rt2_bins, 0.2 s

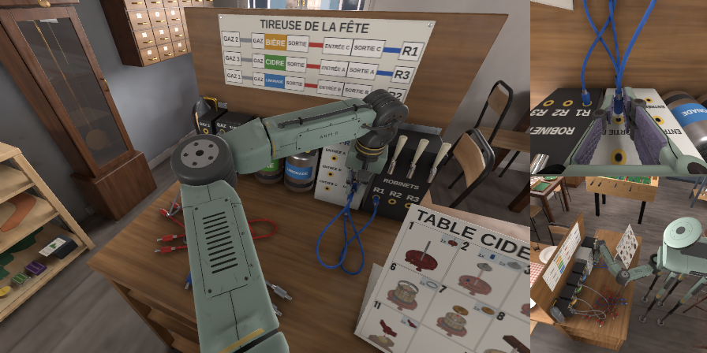R 780 -18 137, 21 0 -98, 0 100 0, 14. Base. Camera 235 33 563, 72 30 -63, 38 -92 0

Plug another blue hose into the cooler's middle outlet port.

0 131 127 129 127 130 135 255 128 128 128
